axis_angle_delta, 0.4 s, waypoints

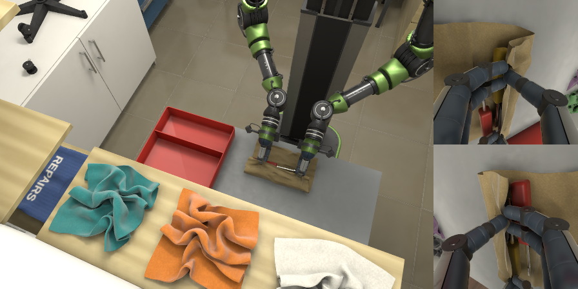R 415 -96 49, 50 3 -87, -87 1 -50, 0, tips 0 -6 143, 12 6 144, -12 7 145. L 414 54 49, 50 -2 -86, 86 2 50, 0, tips 0 6 144, 12 -6 145, -12 -6 145. Base. Camera 951 33 1183, -42 -24 -88, -38 92 -8

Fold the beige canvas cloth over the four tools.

right position: 0.7 0.0 0.6; gripper: 1.8; thumb: 0.0 -1.2 0.3; index: 0.0 1.1 0.2; middle: 0.0 1.1 0.2
left position: 0.7 0.1 0.6; gripper: 1.8; thumb: 0.0 1.4 0.2; index: 0.0 -1.2 0.1; middle: 0.0 -1.1 0.1
base: 0.0 0.0 0.0
